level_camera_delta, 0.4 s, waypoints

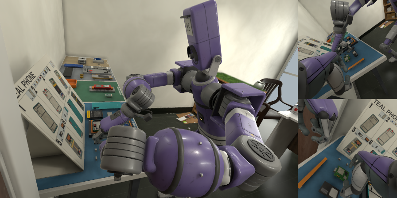R -80 422 447, -2 100 -1, -94 -2 -35, 27, tips 16 18 107, 16 75 108, 7 43 74, -10 40 66. L -34 385 306, -1 100 3, 35 4 -94, 3, tips 17 -34 106, 18 -60 108, 6 -43 74, -10 -40 66. Base. Camera 442, 7 42 90, 99 -17 0

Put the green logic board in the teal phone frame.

R500516500500500500501t500499500i500500500m500500500r500500500 L500500500500500500501t500500500i500500500m500500500r500500500
